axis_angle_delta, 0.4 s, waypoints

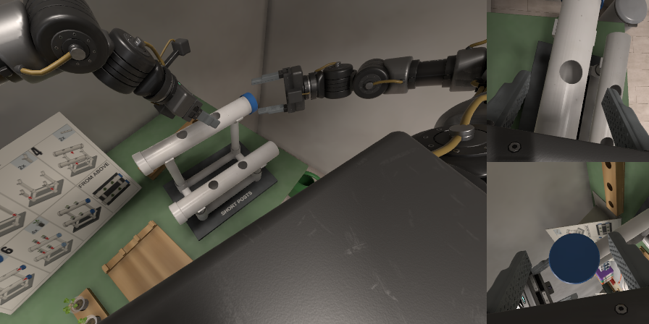R 486 -334 231, 53 81 -25, -37 -5 -93, 80. L 474 -161 272, -2 -55 -84, -99 -10 9, 74. Base. Head -33 59. Camera 108 -38 663, 44 -28 -85, -54 -84 0

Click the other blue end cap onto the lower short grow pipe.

right position: 0.2 -1.8 5.2; rotation: -0.99 -0.13 -0.01 13.1
left position: 0.2 0.4 2.5; rotation: -0.16 0.88 -0.44 0.3
base: 0.1 0.0 -0.1
